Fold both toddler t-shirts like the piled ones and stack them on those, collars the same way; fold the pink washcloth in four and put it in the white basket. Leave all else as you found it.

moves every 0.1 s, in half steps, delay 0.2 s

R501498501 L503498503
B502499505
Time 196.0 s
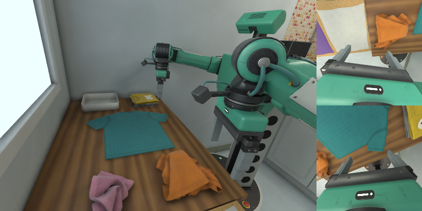C524 R505570441500600500497500600110e522527532 L541562316500600500497500600110e623546296

B507496519
B515491537
B521488552
B526486562
B527485565
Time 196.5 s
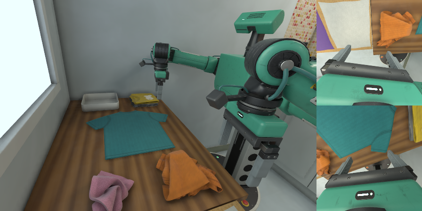C524 R502570431500600500488500599110e510527523 L550562310500600500487500599110e633546298

L503498500 B525486561
B521488553
B515492537
B508496520
hold
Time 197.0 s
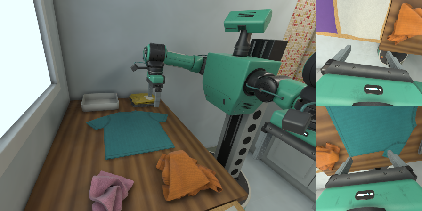C524 R498570410500600500468500595110e488527502 L569562301500600500468500595110e653547305

hold
hold
hold
hold
hold
